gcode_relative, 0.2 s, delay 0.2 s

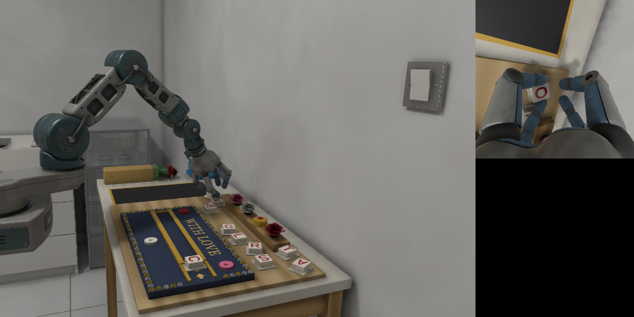R 715 257 54, 48 15 -86, 79 -49 36, 41, tips 0 -35 156, 24 0 153, 0 24 154, -36 0 157. Camera 271 -1071 484, 35 91 -22, 93 -36 3

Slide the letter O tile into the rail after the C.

G91 G1 X-14.0 Y-41.1 Z14.0 A0.3 B0.2 C-9.0 S45.1
M100 (thumb) 0.0 1.6 -1.0
M100 (index) -2.3 0.0 -0.7
M100 (middle) 0.0 -2.4 -0.5
M100 (ring) 2.1 0.0 -0.4
